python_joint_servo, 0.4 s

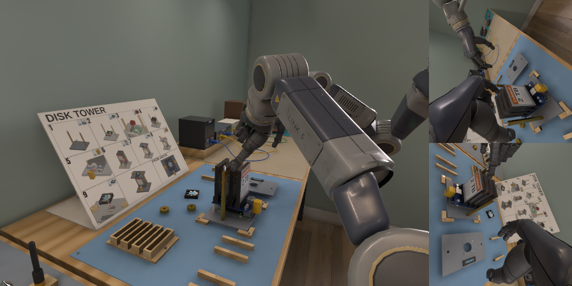R joints 56 41 -63 109 43 -77 -26, 515 -196 148, 28 -16 -95, 68 73 8, 68, tips 15 6 124, 24 90 125, 6 89 125, -10 40 66, -21 39 59. L joints 31 47 -58 102 54 -76 -50, 509 34 170, 47 1 -88, -4 100 -1, 53, tips 14 -1 124, 15 -95 125, 6 -43 70, -10 -41 60, -21 -39 55. Torso joints 585. Base. Camera 339 552 362, 41 -87 -27, -90 -43 2
right.servo_j([0.981, 0.718, -1.103, 1.899, 0.756, -1.336, -0.453])
right.gripper.move(0.068)
right.move_thumb(0.015, 0.006, 0.124)
right.move_index(0.024, 0.090, 0.125)
right.move_middle(0.006, 0.089, 0.125)
right.move_ring(-0.010, 0.040, 0.066)
right.move_little(-0.021, 0.039, 0.059)
left.servo_j([0.546, 0.823, -1.018, 1.786, 0.949, -1.329, -0.875])
left.gripper.move(0.053)
left.move_thumb(0.014, -0.001, 0.124)
left.move_index(0.015, -0.095, 0.125)
left.move_middle(0.006, -0.043, 0.070)
left.move_ring(-0.010, -0.041, 0.060)
left.move_little(-0.021, -0.039, 0.055)
torso.move(0.585)
base.move(0.000, 0.000, 0.000)

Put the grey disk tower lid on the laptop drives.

right.servo_j([0.879, 0.640, -1.092, 1.807, 0.536, -1.289, -0.170])
right.move_thumb(0.015, 0.005, 0.124)
right.move_index(0.024, 0.089, 0.125)
right.move_middle(0.006, 0.088, 0.126)
right.move_little(-0.021, 0.039, 0.060)
left.servo_j([0.767, 0.799, -0.984, 1.927, 0.967, -1.447, -0.847])
left.gripper.move(0.051)
left.move_index(0.015, -0.092, 0.125)
left.move_middle(0.006, -0.043, 0.074)
left.move_ring(-0.010, -0.041, 0.065)
left.move_little(-0.022, -0.040, 0.058)
